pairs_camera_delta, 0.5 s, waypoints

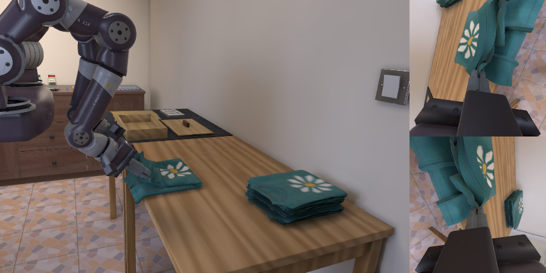R -178 108 917, 65 51 56, 62 -78 -2, 3. L -243 61 1062, 76 61 23, -59 79 -16, 4. Base. Camera 437, 5 -96 -28

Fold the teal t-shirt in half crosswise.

R: position x=-11 y=+15 z=-1 rotation rx=+1.8 ry=+0.9 rz=-2.6 grip=-3 | L: position x=-12 y=+15 z=+0 rotation rx=+0.7 ry=+0.4 rz=-3.2 grip=-4
